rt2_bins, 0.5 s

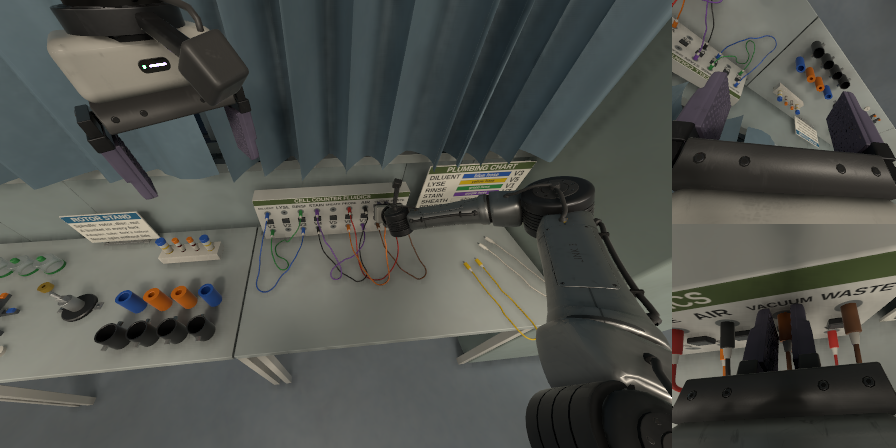R 564 -568 160, 71 -50 -50, -57 -82 0, 16. L 471 -76 597, 0 0 -100, 0 100 0, 94. Base. Camera 220 -51 725, 51 -44 -74, -65 -76 0

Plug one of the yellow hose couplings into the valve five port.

0 124 131 132 128 128 128 181 128 128 128 128 128 128 0 128 128 128
